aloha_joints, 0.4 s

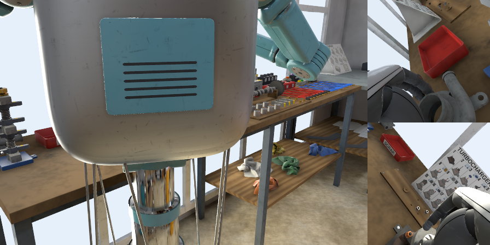R joints 21 50 -25 122 58 -72 -2, 405 -216 202, 0 0 -100, 72 70 0, 9, tips 15 29 125, 15 64 125, 6 43 74. L joints 54 61 -79 47 135 -52 -90, 457 495 72, 0 0 -100, -65 76 0, 42, tips 15 -18 124, 25 -75 125, 6 -75 125. Torso joints 456. Base. Camera -641 68 406, 93 -21 -30, -22 -98 0
[0.937, 1.056, -1.375, 0.826, 2.361, -0.909, -1.564, 0.44, 0.015, -0.018, 0.124, 0.025, -0.075, 0.125, 0.006, -0.075, 0.125, 0.374, 0.873, -0.437, 2.137, 1.015, -1.249, -0.028, 0.10, 0.015, 0.029, 0.125, 0.015, 0.064, 0.125, 0.006, 0.043, 0.074, 0.456, 0.000, 0.000, 0.000]

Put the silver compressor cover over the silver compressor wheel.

[1.181, 1.274, -1.446, 1.158, 2.213, -0.967, -1.270, 0.29, 0.019, -0.056, 0.112, 0.022, -0.055, 0.120, 0.006, -0.057, 0.119, 0.372, 0.874, -0.436, 2.136, 1.014, -1.246, -0.029, 0.10, 0.014, 0.029, 0.124, 0.015, 0.064, 0.125, 0.006, 0.043, 0.073, 0.457, 0.000, 0.000, 0.000]
